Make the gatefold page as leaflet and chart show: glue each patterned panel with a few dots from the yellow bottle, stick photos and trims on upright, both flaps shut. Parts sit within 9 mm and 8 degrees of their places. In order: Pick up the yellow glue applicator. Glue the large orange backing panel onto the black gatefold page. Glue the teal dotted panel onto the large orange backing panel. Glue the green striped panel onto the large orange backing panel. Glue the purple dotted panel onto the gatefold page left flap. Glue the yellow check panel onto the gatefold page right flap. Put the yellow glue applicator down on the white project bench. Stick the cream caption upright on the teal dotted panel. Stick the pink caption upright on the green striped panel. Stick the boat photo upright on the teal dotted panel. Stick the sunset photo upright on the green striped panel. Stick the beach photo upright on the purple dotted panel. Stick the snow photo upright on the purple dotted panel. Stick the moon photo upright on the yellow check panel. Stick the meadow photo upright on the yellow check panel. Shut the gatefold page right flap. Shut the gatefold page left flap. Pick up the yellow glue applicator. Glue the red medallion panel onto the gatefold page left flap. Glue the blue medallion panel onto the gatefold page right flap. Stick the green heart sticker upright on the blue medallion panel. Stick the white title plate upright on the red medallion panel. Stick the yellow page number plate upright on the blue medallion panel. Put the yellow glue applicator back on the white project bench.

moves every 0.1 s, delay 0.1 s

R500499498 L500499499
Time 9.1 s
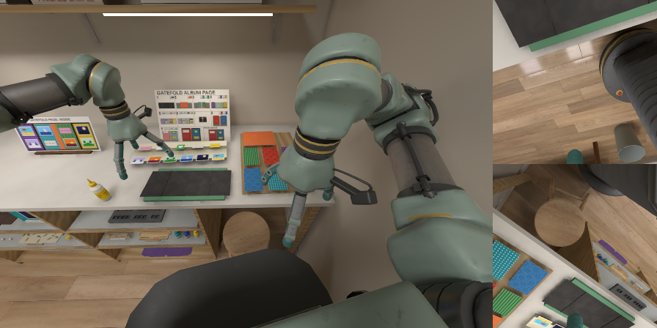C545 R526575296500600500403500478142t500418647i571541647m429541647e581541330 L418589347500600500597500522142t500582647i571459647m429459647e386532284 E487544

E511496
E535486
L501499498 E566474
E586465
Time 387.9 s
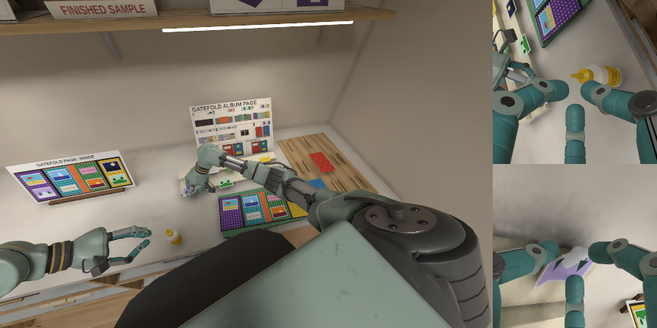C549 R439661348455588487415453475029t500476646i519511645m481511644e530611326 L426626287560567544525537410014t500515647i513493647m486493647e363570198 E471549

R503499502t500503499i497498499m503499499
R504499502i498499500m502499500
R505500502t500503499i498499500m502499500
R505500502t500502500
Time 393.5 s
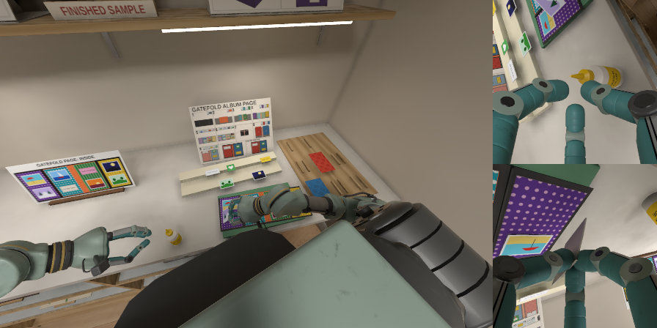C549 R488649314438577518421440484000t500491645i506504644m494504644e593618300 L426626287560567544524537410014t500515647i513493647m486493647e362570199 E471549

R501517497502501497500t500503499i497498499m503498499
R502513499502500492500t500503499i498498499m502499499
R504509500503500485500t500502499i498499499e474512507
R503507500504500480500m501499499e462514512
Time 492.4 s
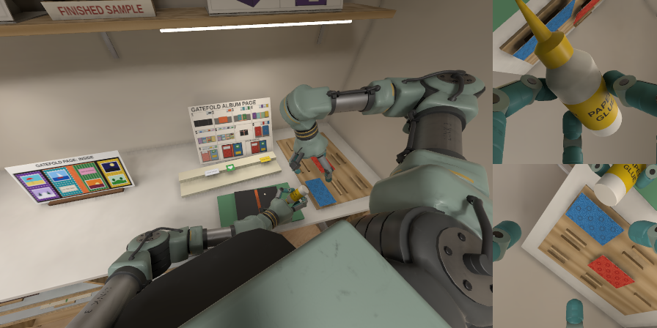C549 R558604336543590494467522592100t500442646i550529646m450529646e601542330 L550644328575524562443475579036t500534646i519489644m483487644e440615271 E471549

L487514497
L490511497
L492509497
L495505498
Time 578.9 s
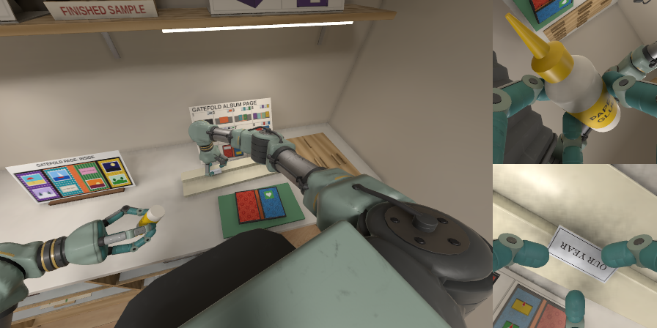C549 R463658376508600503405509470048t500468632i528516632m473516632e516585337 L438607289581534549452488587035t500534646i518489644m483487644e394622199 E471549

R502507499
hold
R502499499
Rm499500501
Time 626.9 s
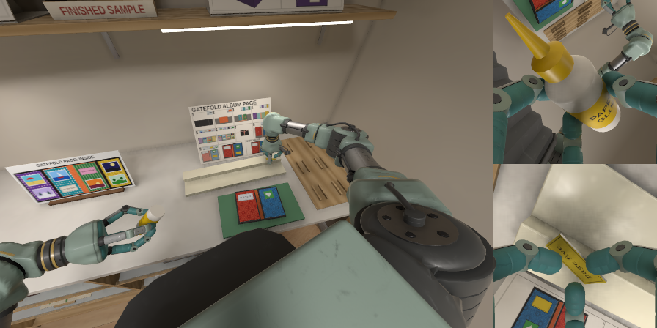C549 R534656394510599509404512475023t500480631i516509630m483510631e576581339 L438607289580534548452488587035t500534646i518489644m483487644e393622200 E471549

R500498499t500499501i501501502m499501501
Rt500501500i499499500m502499500
Rt500501501i501500502m501499502
Rt500502500i499499500m502499500
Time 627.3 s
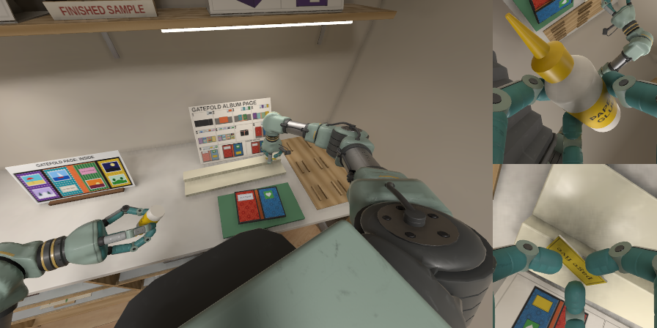C549 R534656394510599509404512475022t500480632i516509631m483510631e576581339 L438607289580534548452488587035t500534646i518489644m483487644e393622200 E471549

Rt500501501i500500501m500500501
hold
Rt500498501i502502501m498501501
R500499499499501500500t500490500i509505500m491505500
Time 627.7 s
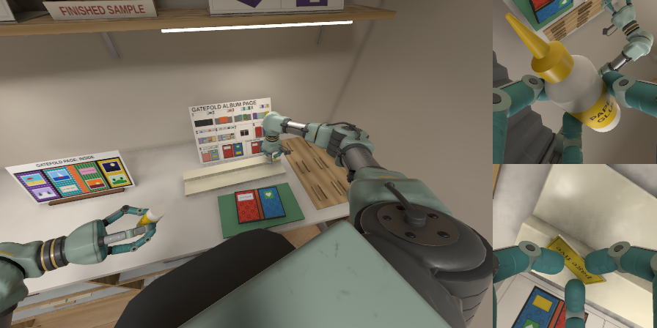C549 R534656394510599509404512475021t500481633i516509632m484509632e576581339 L438607289580534548452488587035t500534646i518489644m483487644e393622200 E471549

R501500500499502500500t500490500i509505500
R502500501498503500500i507504500
R502501501497504500500
R502502501497506501500
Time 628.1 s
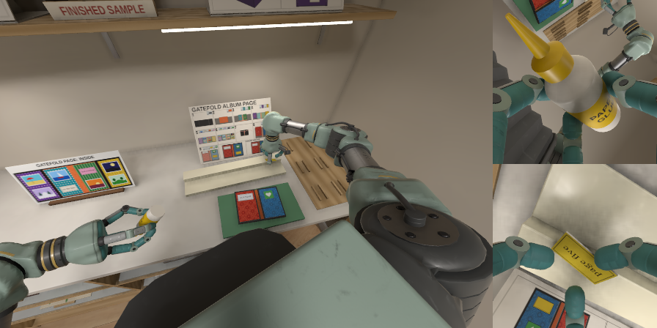C549 R534656395510599506403511478040t500472633i524514632m476514632e574581340 L438607289580534548452488587035t500534646i518489644m483487644e393622200 E471549

R502503501496507501500
R503503500496508501500
R503504498495508500500
R502504497496506500500
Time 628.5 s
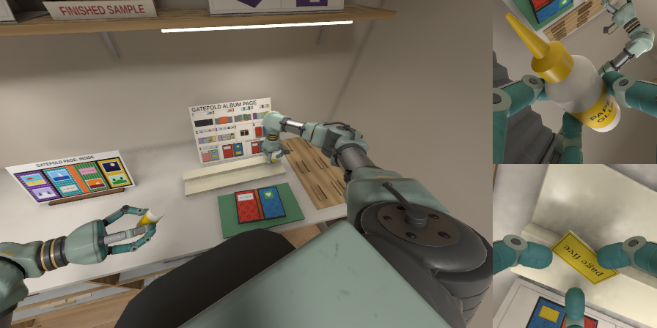C549 R535658395509600501401509485041t500471633i525514632m475514632e571582340 L438607289580534548452488587035t500534646i518489644m483487644e393622199 E471549

R501503497498504500500
R501502498
R501501498
hold
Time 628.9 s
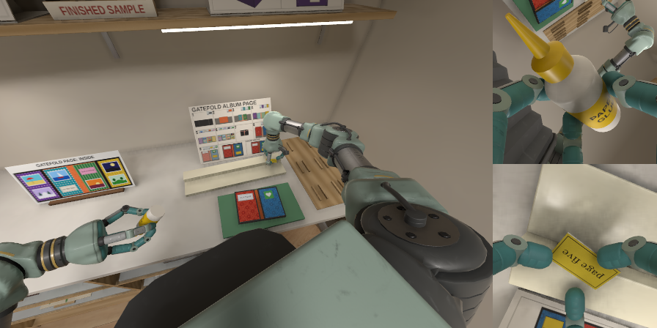C549 R535660395509600497401509490041t500471633i525514632m475514632e570583340 L438607289580534548452488587035t500534646i518489644m483487644e393622199 E471549

hold
R500499499
hold
hold
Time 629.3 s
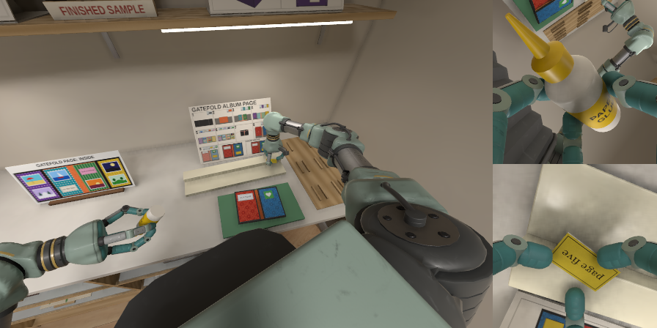C549 R535660395509600498401509490041t500471633i525514632m475514632e570583340 L438607289580534548452488587035t500534646i518489644m483487644e393622199 E471549

hold
hold
hold
R501499498502503500500
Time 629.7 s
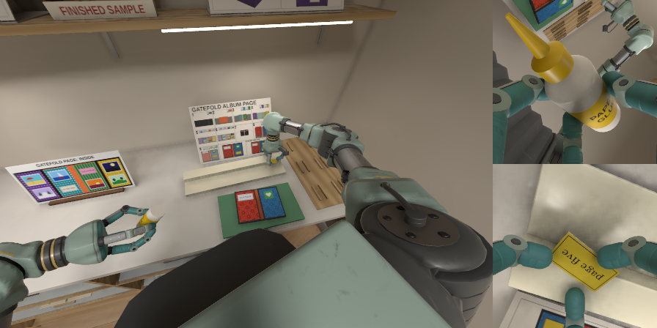C549 R535660395509600498401509490041t500471633i525514632m475514632e570583340 L438607289580534548452488587035t500534646i518489644m483487644e393622200 E471549

R501499497504506501500
R502500497506508501500
R502500497506508501500
R502501498504506500500
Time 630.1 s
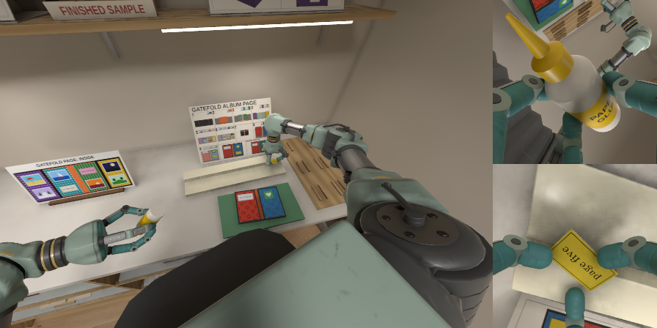C549 R536660394508600504400508500041t500471633i525514632m475514632e573583339 L438607289580534548452488587035t500534646i518489644m483487644e393622200 E471549

hold
R501500499
R500500499
Rm499500501
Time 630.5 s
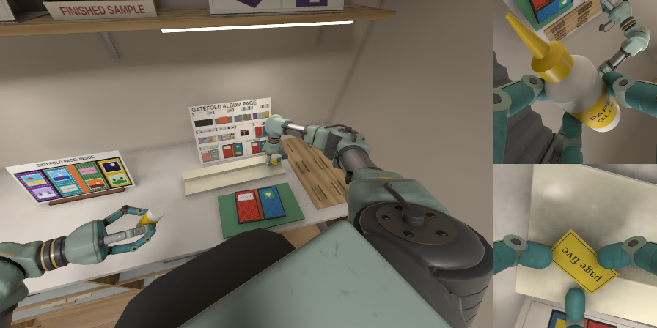C549 R536661395509600504400508502041t500471633i525514632m476514632e574583339 L438607289580534548452488587035t500534646i518489644m483487644e393622200 E471549

hold
hold
Ri500500501m499500502
hold
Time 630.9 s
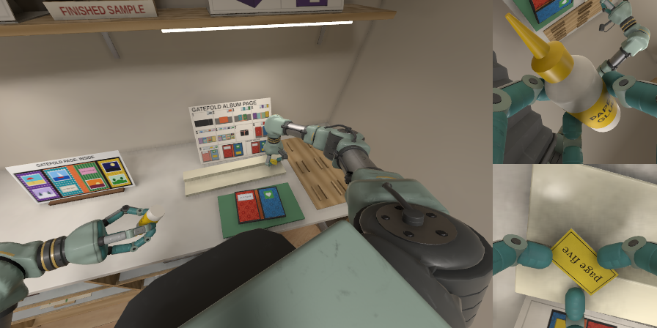C549 R536661395508600504400508502041t500471633i525514633m476514632e574583339 L438607289580534548452488587035t500534646i518489644m483487644e393622200 E471549

Rt500505500i496498500m502498502
Rt500506500i499500500m508495501
R501499498m504498501
Rt500503500m505498500
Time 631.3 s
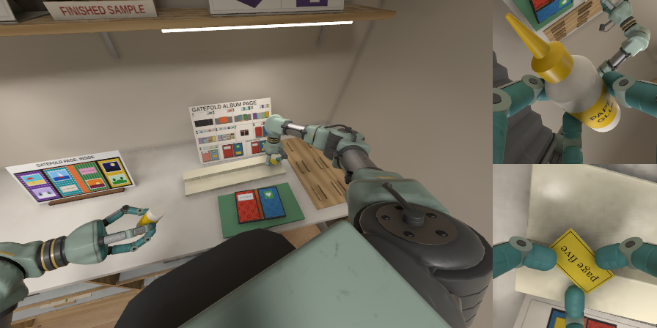C549 R536660395508600504400508502033t500476633i523514633m479511633e574583339 L438607289581534548452488587035t500534646i518489644m483487644e394622200 E471549

Rt500503500m499501500
R501500498
Rt500503500i501500500
Rt500499499i498498499m502499499
Rt500500498i496497498m505497498
